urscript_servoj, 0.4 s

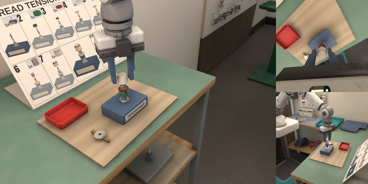R joints 0 45 78 0 57 19, 701 0 120, 0 0 -100, -33 -95 0, 35. Torso joints 490. Camera 235 309 457, 65 -50 -57, -63 -78 -4
servoj([0.0007, 0.7909, 1.3584, 0.0024, 0.9961, 0.3291])
rq_move(173)
set_torso([0.490])

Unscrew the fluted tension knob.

servoj([-0.0022, 0.7945, 1.3543, -0.0022, 1.0012, 1.2402])
